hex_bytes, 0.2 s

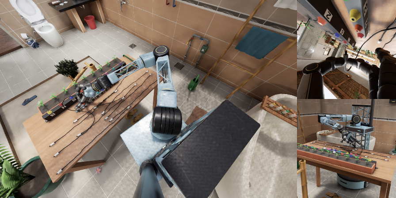R -565 678 407, -90 39 -20, 35 35 -87, 5, tips 0 -17 159, 30 94 177, 0 11 161, -30 93 177. Base. Camera 828, 0 87 49, 100 0 0

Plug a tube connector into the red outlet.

89C7506628229A15D8FFF8008347CC8008008008007B37A6800800800800800800
